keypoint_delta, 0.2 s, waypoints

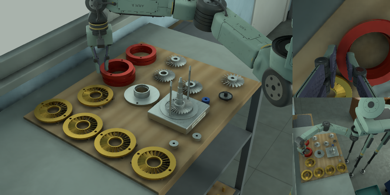R -160 717 1181, 0 100 0, 99 0 15, 16. Base. Camera 780, 0 59 81, 100 1 0

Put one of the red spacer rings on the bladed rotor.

R502496499515500502484500497
